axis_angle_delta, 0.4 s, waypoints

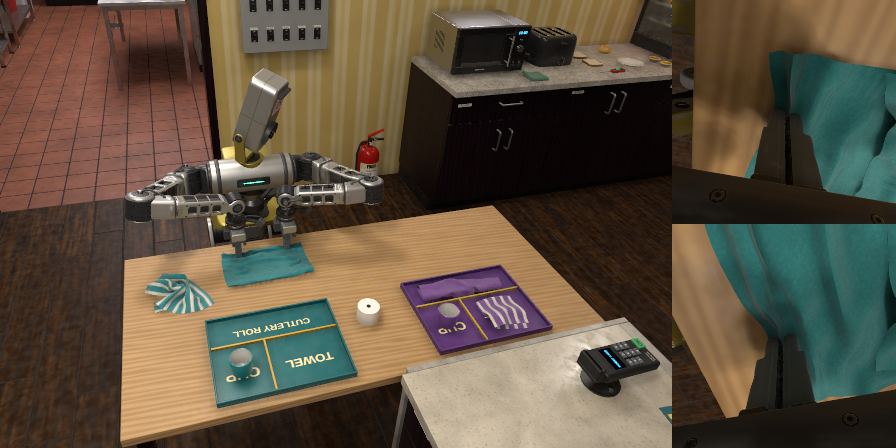R 263 -89 16, 0 0 -100, 100 0 0, 2. L 259 83 16, 0 0 -100, 100 0 0, 2. Base. Camera 1707 -229 1178, -77 26 -58, 29 95 4

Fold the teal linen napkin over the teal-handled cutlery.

right position: 1.1 0.2 2.5; rotation: -0.75 -0.23 0.62 0.5; gripper: 0.3
left position: 1.0 -0.3 2.5; rotation: 0.92 -0.23 -0.31 0.6; gripper: 0.3
base: 0.0 0.0 0.0
